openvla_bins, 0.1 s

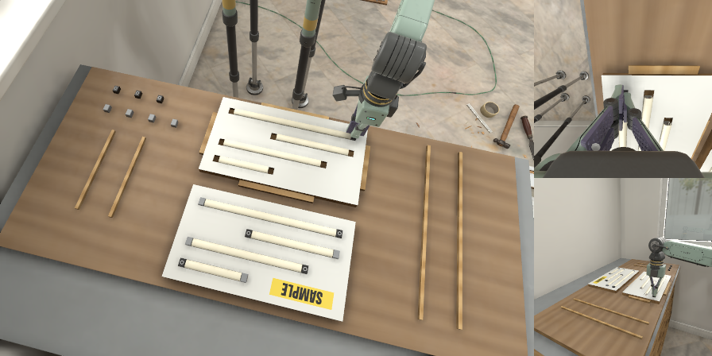R 216 -113 777, -3 37 93, -23 90 -37, 0. Base. Camera 737, 3 -37 -93

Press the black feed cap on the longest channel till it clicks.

128 128 129 128 128 128 0 128 128 128
